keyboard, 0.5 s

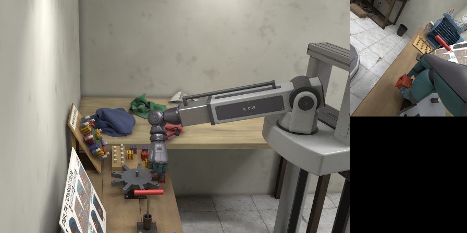R 6 914 1495, 0 100 0, 14 0 -99, 10, tips 16 24 122, 15 65 123, 7 33 70, -8 28 65, -16 31 57. Base. Camera 986, 3 40 92, 100 -7 0

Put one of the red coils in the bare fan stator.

> a23 s3 x10
